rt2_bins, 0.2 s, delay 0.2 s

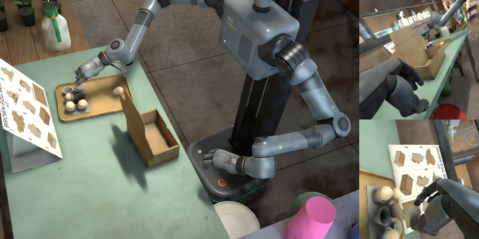R 698 -311 902, 50 -43 -75, 84 44 30, 14, tips 16 25 124, 25 67 125, 6 45 63, -14 43 56. L 408 315 891, 6 -38 -92, -63 71 -33, 31, tips 17 -23 124, 26 -71 125, 6 -70 124, -15 -71 121. Base. Camera 962 914 2080, -35 -54 -76, -87 49 4

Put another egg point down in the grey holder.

0 128 128 128 127 128 128 255 128 128 128 128 128 128 128 128 128 128 128 128 128 128 128 128 128 128 173 128 128 128 128 128 128 128 128 128 128 128 128 128 128 128
